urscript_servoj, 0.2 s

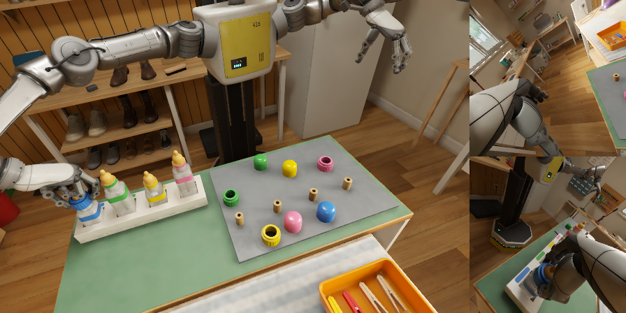R joints 77 85 -125 35 -17 103 37, 485 -686 962, -2 -1 -100, -11 99 -1, 39, tips 14 22 134, 26 77 135, 7 78 135, -11 46 60. L joints 80 77 -57 143 72 -98 98, 530 241 1097, 0 0 -100, -96 -29 0, 104, tips 9 10 133, 25 -112 135, 7 -113 135, -11 -113 131. Torso joints 666. Base. Camera 1024 -445 1413, -70 26 -66, 42 90 -9
servoj([1.3511, 1.4752, -2.1738, 0.6109, -0.3040, 1.7969, 0.6432]) # right
rq_move(158) # right
set_thumb([0.014, 0.022, 0.134]) # right
set_index([0.026, 0.077, 0.135]) # right
set_middle([0.007, 0.078, 0.135]) # right
set_ring([-0.011, 0.046, 0.060]) # right
servoj([1.3878, 1.3517, -0.9877, 2.4991, 1.2504, -1.7092, 1.7131]) # left
rq_move(0) # left
set_thumb([0.009, 0.010, 0.133]) # left
set_index([0.025, -0.112, 0.135]) # left
set_middle([0.007, -0.113, 0.135]) # left
set_ring([-0.011, -0.113, 0.131]) # left
set_torso([0.666])
set_base([0.000, 0.000, 0.0000])

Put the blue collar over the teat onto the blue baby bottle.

servoj([1.3540, 1.6196, -2.1158, 0.8375, -0.2268, 1.5228, 0.9802]) # right
rq_move(194) # right
set_thumb([0.014, 0.038, 0.131]) # right
set_index([0.025, 0.072, 0.134]) # right
set_middle([0.007, 0.072, 0.133]) # right
set_ring([-0.011, 0.045, 0.061]) # right
servoj([1.3885, 1.3489, -0.9891, 2.4963, 1.2494, -1.7105, 1.7121]) # left
set_base([0.000, 0.000, 0.0001])
